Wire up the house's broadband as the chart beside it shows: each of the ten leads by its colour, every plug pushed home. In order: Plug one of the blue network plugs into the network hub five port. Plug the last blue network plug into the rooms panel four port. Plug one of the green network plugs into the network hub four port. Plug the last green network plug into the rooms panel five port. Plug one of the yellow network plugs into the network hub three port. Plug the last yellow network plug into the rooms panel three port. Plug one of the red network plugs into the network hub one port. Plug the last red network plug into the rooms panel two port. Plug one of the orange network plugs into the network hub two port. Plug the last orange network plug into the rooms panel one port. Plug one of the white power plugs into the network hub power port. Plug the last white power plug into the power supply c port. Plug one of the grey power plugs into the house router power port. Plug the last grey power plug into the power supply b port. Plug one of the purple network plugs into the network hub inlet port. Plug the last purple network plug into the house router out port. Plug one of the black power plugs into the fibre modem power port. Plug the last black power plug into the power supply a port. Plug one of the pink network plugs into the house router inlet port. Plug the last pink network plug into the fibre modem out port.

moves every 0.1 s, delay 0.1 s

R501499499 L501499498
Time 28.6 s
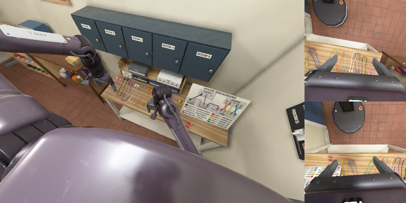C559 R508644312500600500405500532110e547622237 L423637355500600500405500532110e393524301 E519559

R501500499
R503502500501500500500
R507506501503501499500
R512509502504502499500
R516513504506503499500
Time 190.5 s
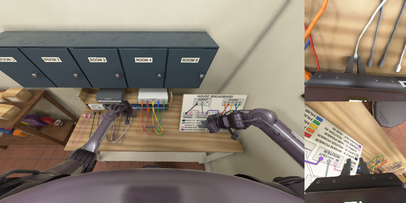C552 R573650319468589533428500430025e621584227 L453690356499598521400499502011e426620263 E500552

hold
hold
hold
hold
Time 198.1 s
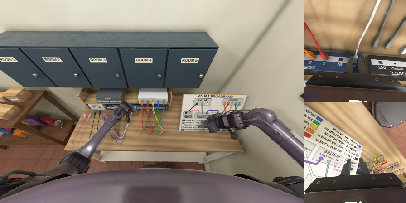C552 R573650320468589533428500430025e621584228 L455683371500584554400499501011e420620260 E500552

hold
L499499503
L499499501
L499499499500500500515
L499499498500500500511
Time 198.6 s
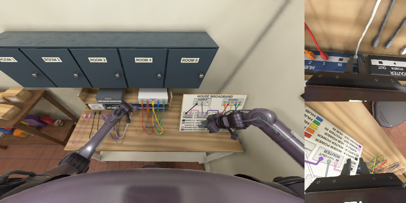C552 R573650320468589533428500430025e621584228 L455683371500584554400500501011e420620259 E500552

hold
R500499498500500500500
hold
R499499499
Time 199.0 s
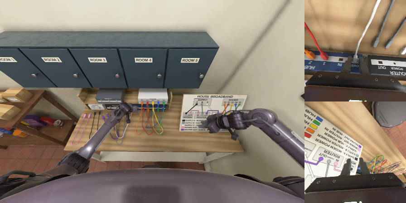C552 R573650319468589533428500430025e621584227 L455683370500584554400499501022e419620258 E500552

hold
hold
hold
L496489493500499500500
L491480486500499500506
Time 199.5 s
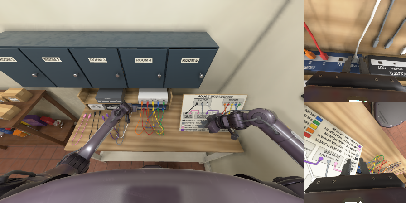C552 R573650319468589533428500430025e621584227 L455683370500584554400499501022e419620258 E500552

L482481485501498500500
L472487488501496500500
L462494492501495500500e486498488
L455498494501494500500e484497488
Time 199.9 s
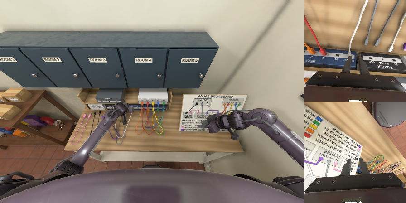C552 R573650319468589533429500430025e621584227 L447675365498584555400499497025e415621251 E500552

L451500494501494500500
L451501494501494500500
L455500495501494500500
L462500495501495500500
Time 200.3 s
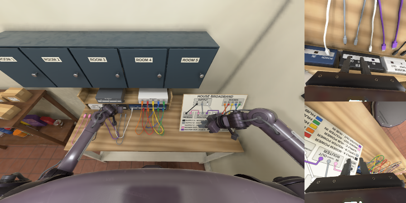C552 R573650319468589533428500430025e621584227 L427675362493583556401499489028e409619245 E500552

L473500496501497500500
L482500498501498500500
L491500498
hold
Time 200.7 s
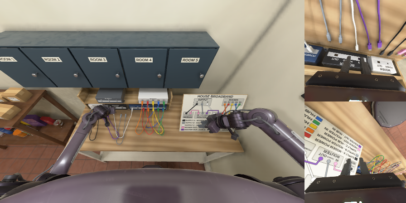C552 R573650319468589533428500430025e621584227 L415675361490582556401500483028e406618242 E500552

hold
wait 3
L500499500
hold
hold
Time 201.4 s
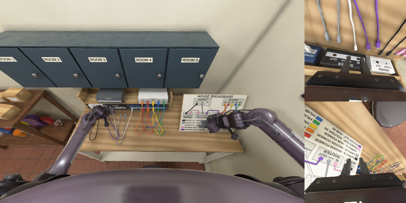C552 R573650319468589533428500430025e621584227 L414675361490582556401500483028e406618242 E500552

hold
L499512505500499500500
L497524511500498500500
L497526512
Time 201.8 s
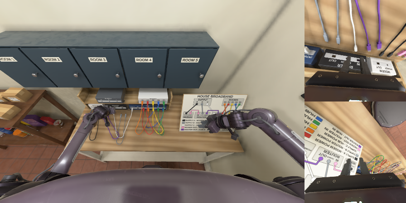C552 R573650320468589533428500430025e621584228 L414679363489582556402500482028e406618244 E500552

L498523509501499499500
L499520505501499499500
L499515501
L499510499
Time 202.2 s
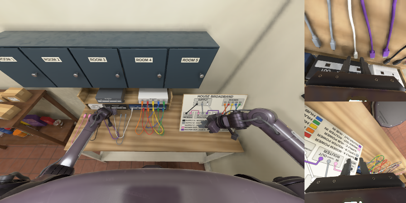C552 R573650319468589533428500430025e621584227 L413689367489582556402500480028e409619249 E500552

L500506499
R500499499 L500503499
hold
hold
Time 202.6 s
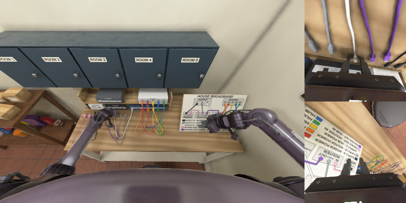C552 R573650319468589533428500430025e621584227 L413692367489582556402500480028e410619250 E500552

L500499499500500500472
hold
hold
hold
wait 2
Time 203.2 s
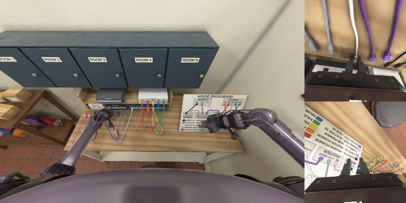C552 R574650319468589533428500430025e621584227 L413691367489582556402500480011e410619250 E500552

hold
hold
L500486497
L502472494500501500500
L505468487499502500500
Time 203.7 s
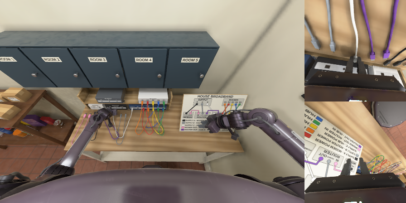C552 R574650319468589532428500430025e621584227 L414686366489582557402500481011e408619247 E500552

L508469481499504500500e491497483
L513468478499506500500
L517467478499507500500
L520467486499508500500
